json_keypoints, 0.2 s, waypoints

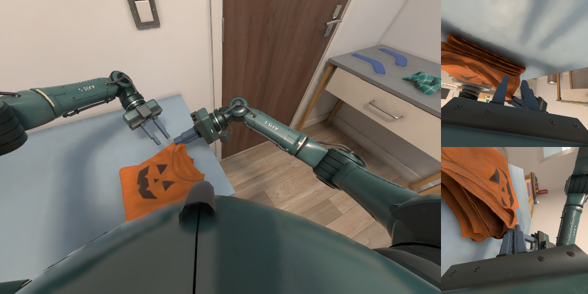R 436 88 107, -25 91 -32, -9 31 95, 3. L 483 154 77, -55 -51 -66, 68 -73 0, 27. Base. Head -6 52. Camera 104 -8 485, 62 -6 -78, -10 -99 0
{"right": {"points": [466.0, -21.3, 145.5, 437.3, 85.0, 96.5, 435.2, 91.9, 117.9]}, "left": {"points": [548.4, 215.7, 156.8, 499.1, 137.0, 77.3, 466.9, 171.3, 77.1]}, "base": [0.0, 0.0, 0.000], "head": [-0.100, 0.902]}

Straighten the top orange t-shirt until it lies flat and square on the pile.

{"right": {"points": [466.0, -21.3, 145.3, 437.1, 85.3, 97.5, 435.2, 91.5, 116.7]}, "left": {"points": [548.4, 215.7, 156.8, 492.2, 144.3, 77.3, 473.8, 164.0, 77.2]}, "base": [0.1, 0.0, -0.001]}
